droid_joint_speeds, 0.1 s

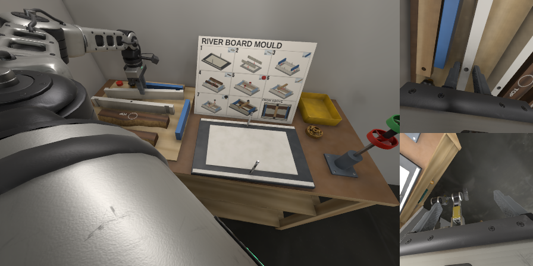R joints -28 126 32 117 -62 76 -138, 371 -281 261, 0 0 -100, 0 -100 0, 110. L joints 78 85 -101 59 -79 70 -75, 325 662 58, -1 0 -100, -73 -69 0, 28. Torso joints 422. Base. Head 45 52. Camera 93 53 488, 43 44 -79, 71 -70 0

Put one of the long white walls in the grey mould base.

[0.01, -0.01, 0.00, 0.01, 0.00, 0.00, 0.00, 0.00, -0.13, -0.06, -0.05, -0.07, 0.11, -0.14, -0.04, 0.75, 0.000, 0.000, 0.000, 0.00, 0.00, 0.00]
